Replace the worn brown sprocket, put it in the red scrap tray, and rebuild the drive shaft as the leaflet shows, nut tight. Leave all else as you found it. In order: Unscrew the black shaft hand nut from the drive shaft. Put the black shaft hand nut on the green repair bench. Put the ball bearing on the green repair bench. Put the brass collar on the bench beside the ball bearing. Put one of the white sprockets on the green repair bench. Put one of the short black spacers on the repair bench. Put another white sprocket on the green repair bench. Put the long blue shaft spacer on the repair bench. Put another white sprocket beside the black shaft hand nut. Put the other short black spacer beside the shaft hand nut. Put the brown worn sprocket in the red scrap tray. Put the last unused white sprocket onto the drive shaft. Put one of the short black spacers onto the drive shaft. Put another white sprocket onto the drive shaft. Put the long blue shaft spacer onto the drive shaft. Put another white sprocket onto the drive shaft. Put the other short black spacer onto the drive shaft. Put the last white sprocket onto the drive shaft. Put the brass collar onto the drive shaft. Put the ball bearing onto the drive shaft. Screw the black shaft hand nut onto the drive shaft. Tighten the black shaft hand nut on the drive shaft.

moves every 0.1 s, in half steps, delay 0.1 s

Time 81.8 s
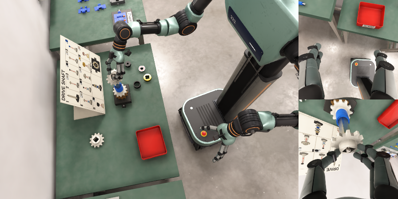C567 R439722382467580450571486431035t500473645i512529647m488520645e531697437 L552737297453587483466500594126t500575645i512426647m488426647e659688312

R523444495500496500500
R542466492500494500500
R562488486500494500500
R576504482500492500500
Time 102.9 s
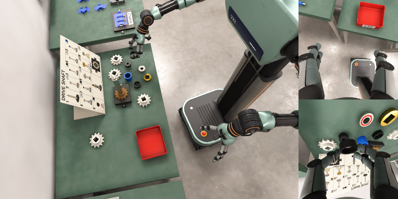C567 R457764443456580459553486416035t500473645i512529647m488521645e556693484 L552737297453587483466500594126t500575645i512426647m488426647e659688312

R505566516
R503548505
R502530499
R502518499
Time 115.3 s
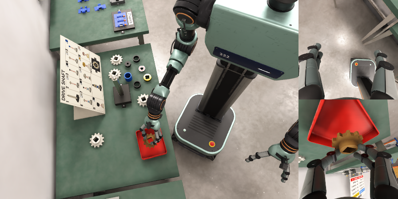C567 R482767308481580443587486452035t500473645i512530646m488520645e530704410 L609737270476587456413500549126t500575645i512426647m488426647e679688351

hold
R503510501
R503524501
R503538501
R501544502
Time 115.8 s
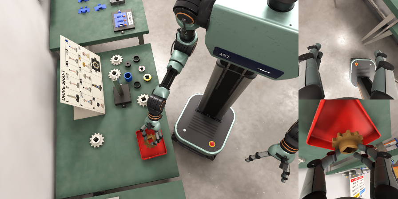C567 R483771308481580443587486452035t500473645i512530646m488520645e530704409 L609737270476587456413500549126t500575645i512426647m488426647e679688351

R501538502
R499524503
R501516502
R501512502
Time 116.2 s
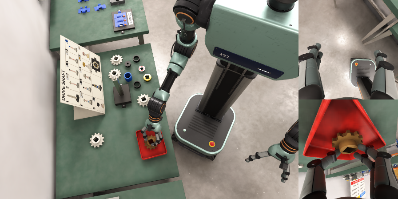C567 R483778308481580443587486452035t500473645i512530646m488520645e530705407 L609737269476587456413500549126t500575645i512426647m488426647e679688351

hold
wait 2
Rt500504499i500495499
R498496501t500499500i500499500
Rt500498500i500502500m500502500
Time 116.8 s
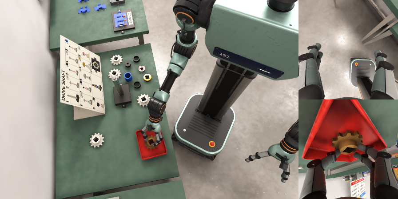C567 R483779308481580443587486452036t500473645i512530646m488520645e530705407 L609737269476587456413500549126t500575645i512426647m488426647e679688351

R501492502t500497500i500503500m500503500
R501480502t500497500i500504500m500505500
R498468501t500494500i500506500m500510501
R489454502500504500500i500503500m500510501
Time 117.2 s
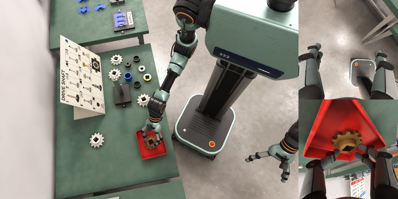C567 R483777308481580443587486452041t500470645i512533646m488523645e530705407 L609737269476587456413500549126t500575645i512426647m488426647e679688351

R476448504500508500500i500501500m500509501
R460460504500518500500i500499500
R444480505500528500500m500503501
R429492505500536500500
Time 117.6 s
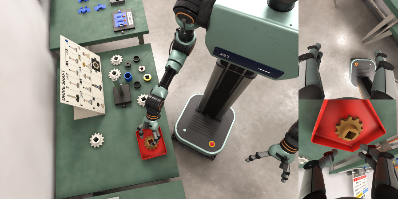C567 R478768309478580444584486447052t500465645i512536646m488533646e528704410 L609737270476587456413500549126t500575645i512426647m488426647e679688351

R419500504500540500500
R415504505500540500500
R416504507500538500500
R414502508499540503500
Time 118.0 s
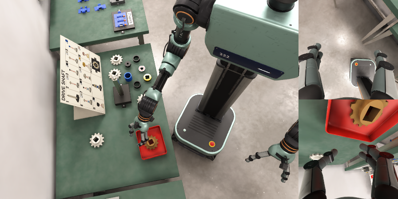C567 R462768310464580452566486427053t500465645i512535646m488535647e520705406 L609737269476587456413500549126t500575645i512426647m488426647e679688351

R417502508501540502500
R417504508500540500500
R418502506500540500500
R416502507500540500500
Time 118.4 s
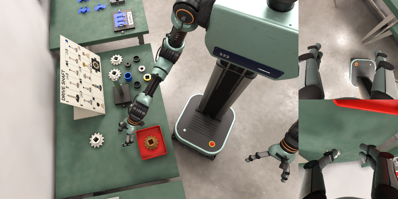C567 R444769311452580464543486411053t500465645i512535646m488535647e511705399 L609737270476587456413500549126t500575645i512426647m488426647e679688351

R415502505501540502500
R418504506501538502500
R421502506500538500500
R431500507500534500500
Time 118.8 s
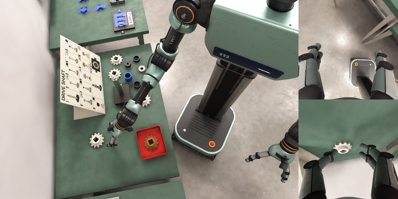C567 R425770312443580480516486402053t500465645i512535646m488535647e502703388 L608737269476587456413500549126t500575645i512426647m488426647e679688351

R444500505500528500500
R457500504500520500500
R473500503500512500500
R485498503501506502500
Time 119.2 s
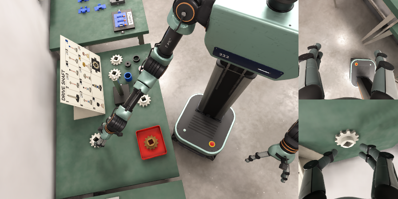C567 R413771313441580492495486401053t500465645i512535646m488535647e495699378 L608737269476587456413500549126t500575645i512426647m488426647e679688351

hold
hold
hold
hold
R491514501
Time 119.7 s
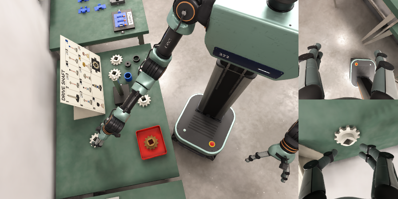C567 R411771314440580494493486401053t500465645i512535646m488535647e493698376 L609737270476587456413500549126t500575645i512426647m488426647e679688351

R480528499500502500500t500504500i500496500m500496500
R476532496t500510500i500489500m500489500
R481530496t500503500i500498500m500497500
R488526500t500502500i500498500m500498500
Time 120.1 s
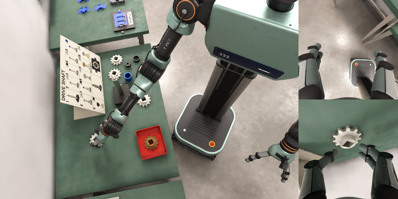C567 R407775313440580494492487401047t500468645i512532647m488531647e491696370 L608737269476587456413500549126t500575645i512426647m488426647e679688351

R498516501t500501500i500499500m500499500
R502506503t500504499i500496499m500496499
Rt500508499i500493499m500493499
Rt500509498i500491498m500493498
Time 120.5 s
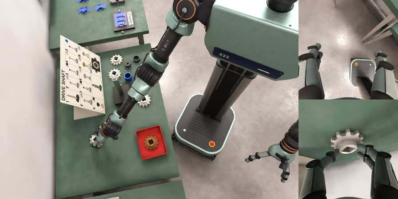C567 R406780313440580494492487401041t500471645i512530647m488528647e489693366 L608737269476587456413500549126t500575645i512426647m488426647e679688351

hold
Rt500508498i500490498m500496499
hold
R501496502
R500480500
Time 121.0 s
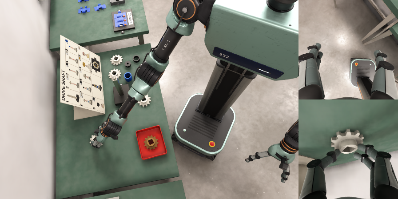C567 R406780313440580494492486401036t500473645i512530646m488520645e489693366 L608737269476587456413500549126t500575645i512426647m488426647e679688351

R500458500
R502428499
R507404496
R516394485500490500500
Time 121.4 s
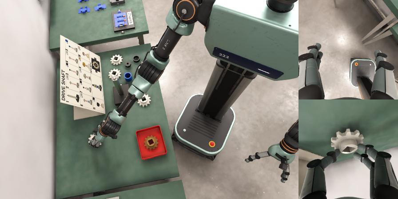C567 R406772313440580494492487401035t500473645i512530646m488520645e490696371 L608737269476587456413500549126t500575645i512426647m488426647e679688351

R528396470500478500500
R538406456500468500500
R543410446500464500500
R550412441500460500500
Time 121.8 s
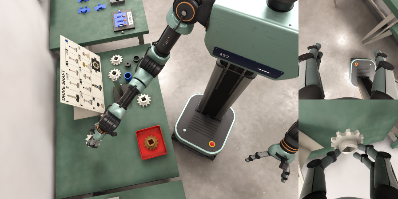C567 R411751307441580486505486401035t500473645i512530646m488520645e491698379 L608737270476587456413500549126t500575645i512426647m488426647e679688351

R550414441500460500500
R549416442500462500500
R547414441500462500500
R547414441499462498500
